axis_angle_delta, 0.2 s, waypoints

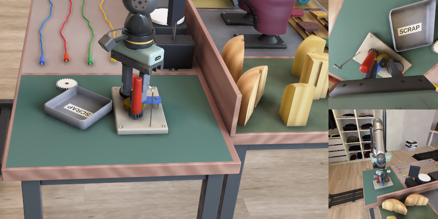R 556 -71 55, 0 0 -100, -67 74 0, 33. Camera 426 -1066 642, 17 83 -53, 99 -15 8

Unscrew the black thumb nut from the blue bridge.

position: 0.0 0.0 0.0; gripper: 0.0
